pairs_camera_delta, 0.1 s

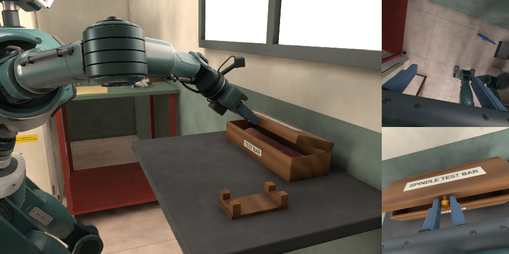R 155 -25 831, 72 54 44, 35 27 -90, 20. L -270 -200 1388, 1 96 29, 39 26 -88, 110. Base. Camera 328, -1 -96 -29

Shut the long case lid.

R: position x=-6 y=+20 z=+3 rotation rx=-0.1 ry=+0.3 rz=+0.1 grip=-3 | L: position x=+0 y=+0 z=+0 | base forward=+0 left=+0 turn_left=+0.0
